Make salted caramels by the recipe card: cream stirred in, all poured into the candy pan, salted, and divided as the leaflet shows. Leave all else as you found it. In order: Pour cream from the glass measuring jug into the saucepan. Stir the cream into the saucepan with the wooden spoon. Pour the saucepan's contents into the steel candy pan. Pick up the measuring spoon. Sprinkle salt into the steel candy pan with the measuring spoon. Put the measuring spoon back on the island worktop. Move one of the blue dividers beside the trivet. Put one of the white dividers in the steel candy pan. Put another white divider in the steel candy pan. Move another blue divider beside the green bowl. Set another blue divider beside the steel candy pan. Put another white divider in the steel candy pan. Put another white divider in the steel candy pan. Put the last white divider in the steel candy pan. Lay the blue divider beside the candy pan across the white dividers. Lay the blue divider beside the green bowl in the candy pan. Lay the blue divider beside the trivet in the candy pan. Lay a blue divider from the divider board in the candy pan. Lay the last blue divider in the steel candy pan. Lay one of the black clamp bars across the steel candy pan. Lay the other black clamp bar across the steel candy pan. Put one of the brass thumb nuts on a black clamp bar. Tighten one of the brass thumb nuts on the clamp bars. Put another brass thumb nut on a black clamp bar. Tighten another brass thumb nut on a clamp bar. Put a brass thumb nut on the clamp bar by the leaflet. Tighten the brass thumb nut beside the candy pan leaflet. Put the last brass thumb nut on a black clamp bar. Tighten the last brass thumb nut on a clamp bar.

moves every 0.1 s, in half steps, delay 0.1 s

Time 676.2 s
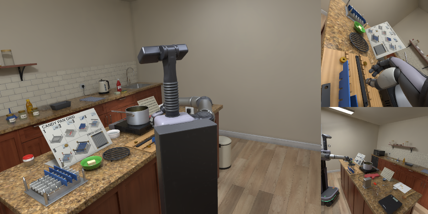C515 R482631623483599500401483496014t512526605i520552605m505552605r492534555e560584572

R566510583500562498500
R566510581500562498500
R564510579500560496500
R559508573500554498500e498496500
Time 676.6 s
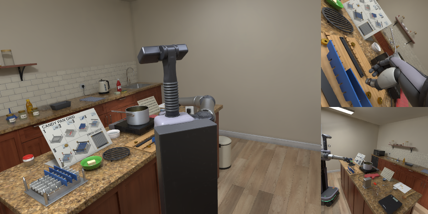C515 R494633639486599505407485534014t512526605i520553605m505553605r492534555e564582571

R541506551500538498500e496502502
R521502528500522498500
R507500509500510498500
hold
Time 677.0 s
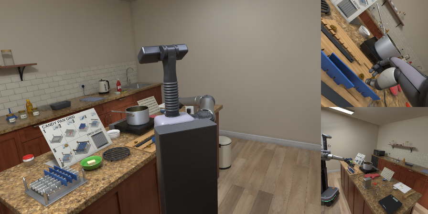C515 R502635650488599508419486558014t512526605i520553605m505553605r492534555e563582571

hold
hold
hold
hold
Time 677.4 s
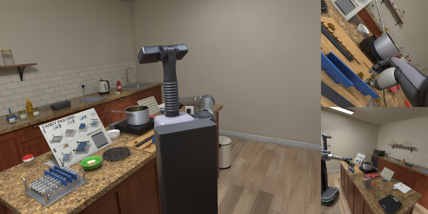C515 R503635650489599508420486559014t512526605i520553605m505553605r492534555e563582571

hold
hold
hold
hold
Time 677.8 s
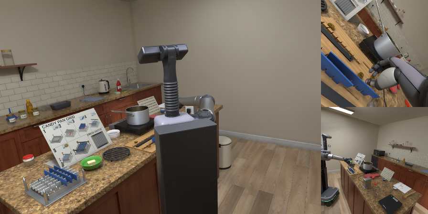C515 R503635650489599508420486559014t512526605i520553605m505553605r492534555e563582571

hold
R496516502
R494534503500498500500
R494544503
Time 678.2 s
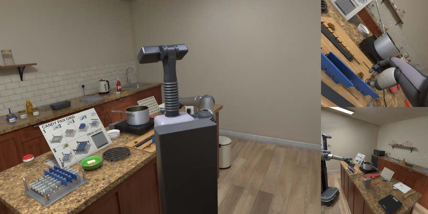C515 R503636650489599508420486559014t512526605i520553605m505553605r492534555e563582571

R496540502
R498532500
R498526498
R498522498
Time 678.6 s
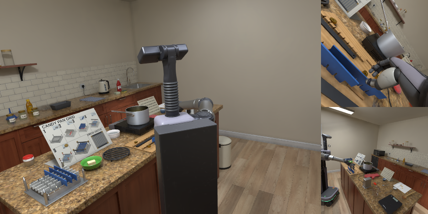C515 R502643651489599508420487558014t512526605i520553606m505553605r492534555e561587572

R498520498
R498514498
hold
hold
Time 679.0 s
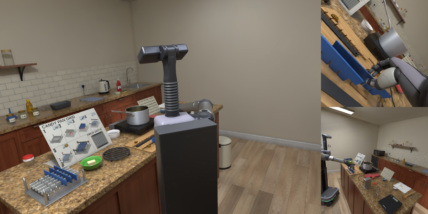C515 R502647651489599508420486558014t512526605i520553605m505553605r492534555e560589572

hold
hold
Rt500507500i500494500m500496500
hold
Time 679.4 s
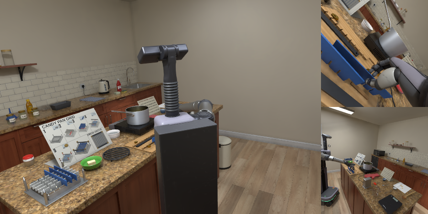C515 R502647651489599508420486558014t512526605i520553605m505553605r492534555e560589572

Rt500507499i500494499m500495500
Rt500506499i500494499m500495500
Rt500505500i500495500m500495500
Rt500499500i499500500m500495500
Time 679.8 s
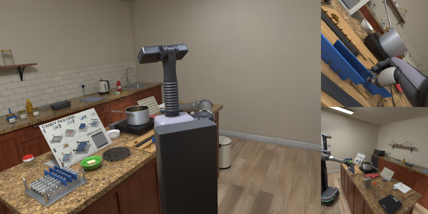C515 R502647651489599508420486558001t512533605i520546605m505547605r492534555e560589572

Rt501507497i498497498m500497498
Rt503520491i497492496m500493495r500500498
Rt505531483i497486493m499488492
Rt505531482i497485493m499487492r500500497
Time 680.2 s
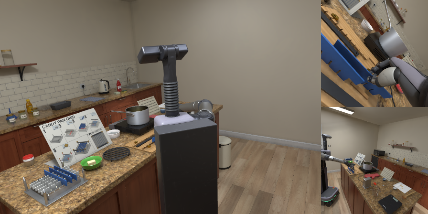C515 R502648651489599508420486558000t512534604i519545605m505545605r492534555e560589572

Rm498486492
Rt504529483i497484492r500500498
Rr500500498
Rr500500498
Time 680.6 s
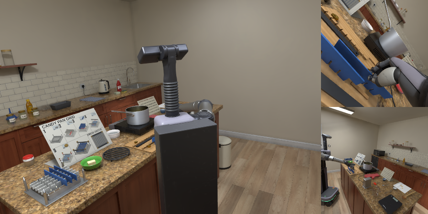C515 R502648651489599508420486558000t513536604i520545605m505545605r492534552e560589572

R500490498
R500474498i495486493m498485491r500500498
R498450498
R498426496
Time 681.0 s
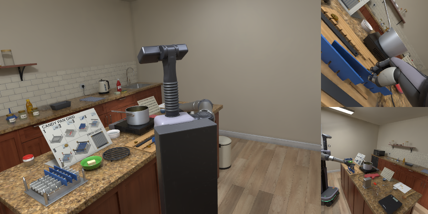C515 R502646651489599508420486558000t512535604i521544605m506546605r492534550e560588572

R495410493500498500500r500501498
R491402489500494502500
R476410477500480502500
R456430459500464500500
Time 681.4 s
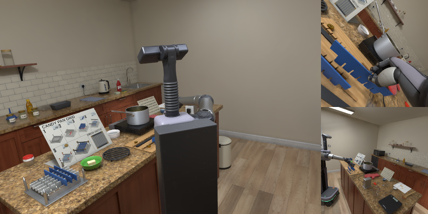C515 R502632651488599508419486557000t512535604i521544605m505546605r492535548e561581571

R440452443500448500500t505529483r500501500
R428466436500440500500e471510507
R427474434500438500500
R427476434500438500500
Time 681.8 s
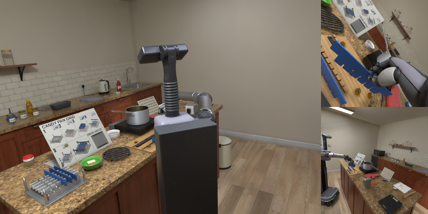C515 R492622642487599505407486533000t512535604i521544605m505546605r492536547e558579571

R442480444500450500500
R465486466
R486494484500490500500
hold
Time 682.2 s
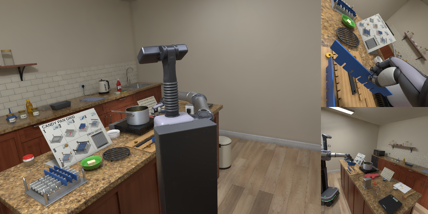C515 R482618633486599500401486502000t512535604i521544605m505546605r492536547e552580573

hold
hold
hold
hold
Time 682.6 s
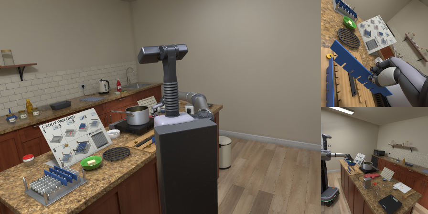C515 R482618632486599500401486501000t512535604i521544605m505546605r492536547e551580573

hold
hold
hold
B499503505
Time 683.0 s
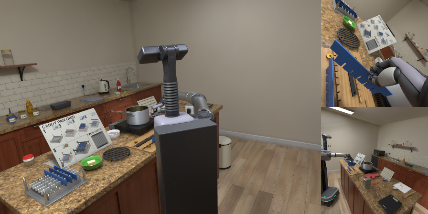C515 R481618632486599500401486502000t512535604i521544605m505546605r492536547e551580573

B496509515
B493517527
B491525538
B488532549
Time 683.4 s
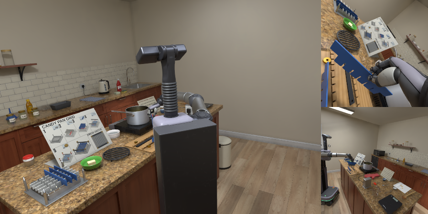C515 R472619629485599499401485497000t512535604i521544605m505546605r492536547e544579572

B485537559
B482541566
B480544571
B479546575
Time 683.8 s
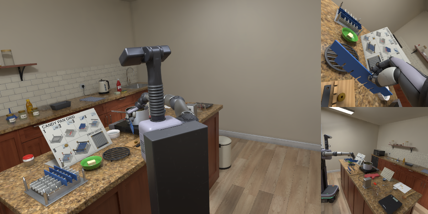C515 R433619610486599497403486480000t512535604i521544605m505546605r492536547e514579566

R500496496 B479547577
B480547577
B481546574
B482543569
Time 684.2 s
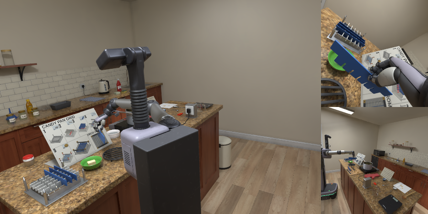C515 R388618574487599494410486459000t512535604i521544605m505546605r492536547e477579550

B483539563
B485534555
B489528544
B492521533
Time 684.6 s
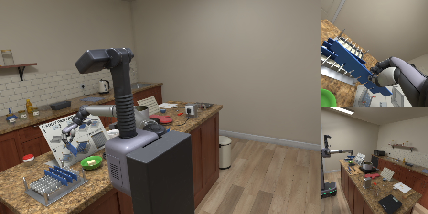C515 R357618536489599492420486442000t512535604i521544605m505546605r492536547e449579530

B495513522
hold
hold
hold
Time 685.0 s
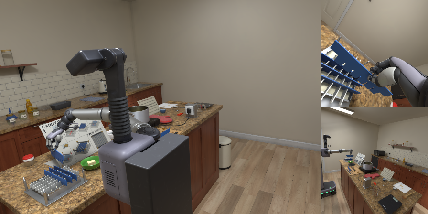C515 R348618521489599491424486437000t512535604i521544605m505546605r492536547e440580522

hold
hold
hold
hold
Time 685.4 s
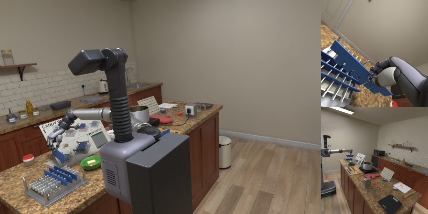C515 R349618522489599491424486437000t512535604i521544605m505546605r492536547e440580522

hold
hold
R494500461500492500500
R488500424500482500500
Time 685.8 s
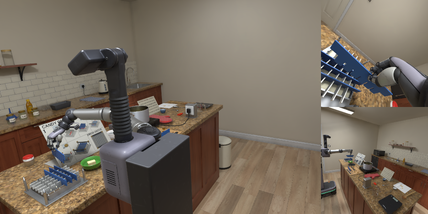C515 R349618522489599491424486437000t512535604i521544605m505546605r492536547e440580522

R483502398500476498500t505528484i495485492m498484490
R483506396500476498500
R485526412500480498500
R491548433498486500500
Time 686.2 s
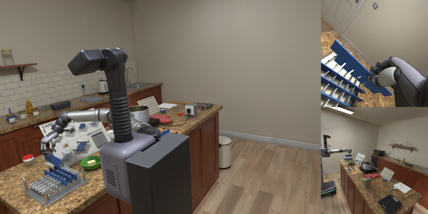C515 R346619508491599490432486428000t513535604i520544605m506545605r492536547e437579519

R494560459498492500500
R498556480
R501540494500498500500
R502524498
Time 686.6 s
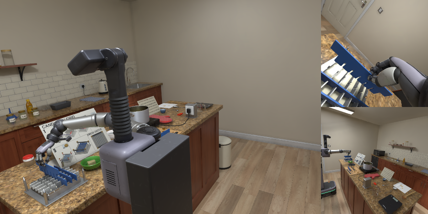C515 R344629499492599488437486424000t513535604i520544605m506545605r492536547e434583518

R502510498
hold
hold
hold
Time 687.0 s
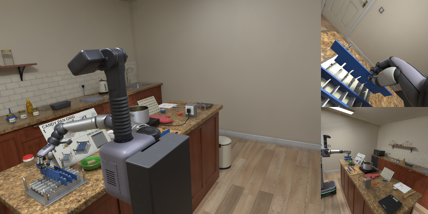C515 R345632499492599488437486423000t513535604i520544605m506545605r492536547e434584518

hold
hold
R500498496
hold
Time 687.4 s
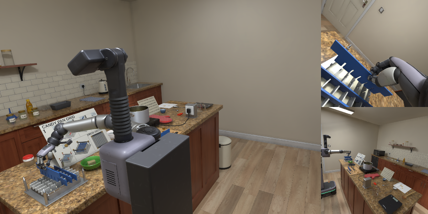C515 R345632499492599488437486423000t513535604i520544605m506545605r492536547e434584518

hold
hold
hold
hold
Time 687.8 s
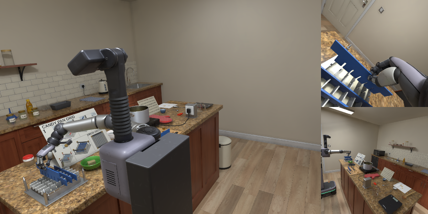C515 R345632499492599488437486423000t513535604i520544605m506545605r492536547e434584518

hold
R500500500
R500502504500502502500
R499504506498502502500
